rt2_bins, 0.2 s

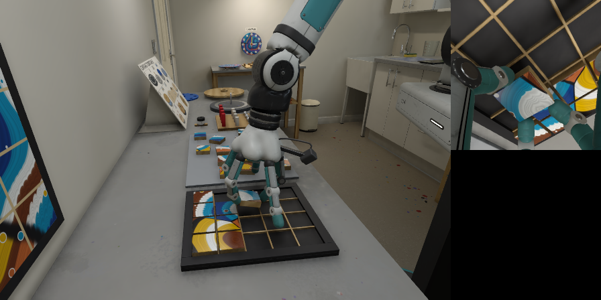R 526 255 51, 17 13 -98, 93 31 20, 48, tips 0 -31 147, 104 -34 137, 19 26 147, -19 26 147, -109 -35 133. Camera 451 714 364, 23 -88 -41, -97 -24 -4

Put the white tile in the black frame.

0 129 128 127 129 127 128 184 128 128 128 128 128 128 128 128 128 128 128 128 128 128 128
